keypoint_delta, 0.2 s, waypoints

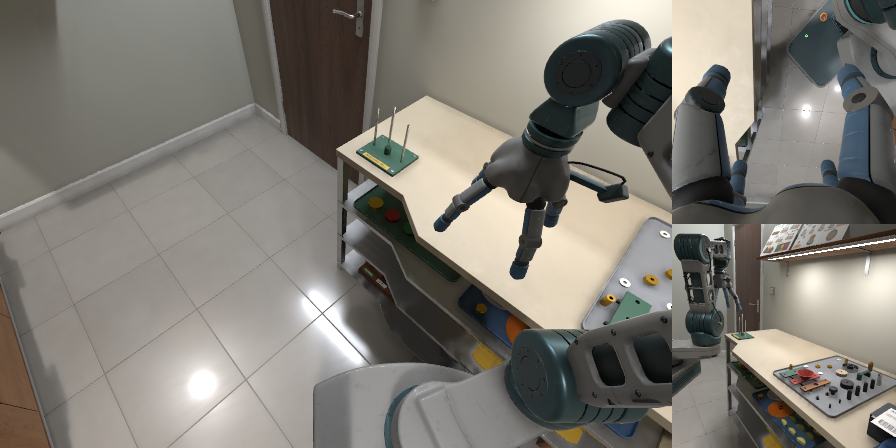R 269 418 338, 0 100 0, -100 0 -5, 160, tips 0 -93 158, 93 0 158, 0 93 158, -93 0 158. Base. Head -3 52. Camera 729, 0 78 62, 100 0 0

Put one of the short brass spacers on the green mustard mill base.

R501500500 B530498427 E500500
